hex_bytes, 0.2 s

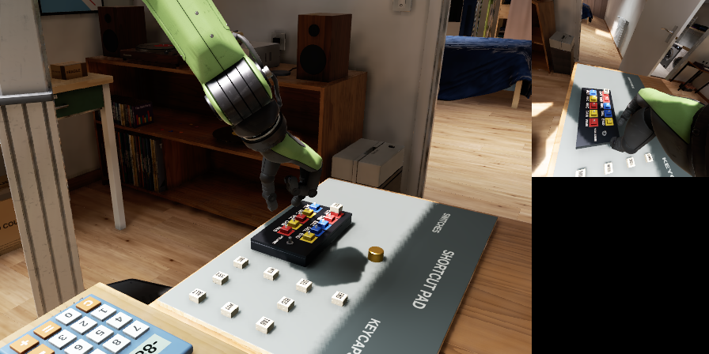R 32 319 691, -11 98 14, 90 3 44, 14, tips 15 26 125, 15 67 126, 6 44 74, -10 40 66. Base. Camera 445, 0 37 93, 100 0 0

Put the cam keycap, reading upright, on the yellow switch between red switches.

73568978C8097C3640DA3800800800800800800800800800800800800800800800
